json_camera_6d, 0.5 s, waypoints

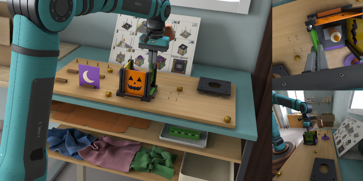R 63 -99 1261, -6 90 44, -96 -18 23, 2. Camera 607, 7 -90 -44
{"arm": {"position": [0.063, -0.099, 1.261], "rotation": [-0.283, 0.409, -0.868, -0.957, -0.177, 0.228], "gripper": 0.002}}

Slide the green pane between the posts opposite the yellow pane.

{"arm": {"position": [0.061, -0.071, 1.274], "rotation": [-0.283, 0.410, -0.867, -0.957, -0.177, 0.228], "gripper": 0.000}}
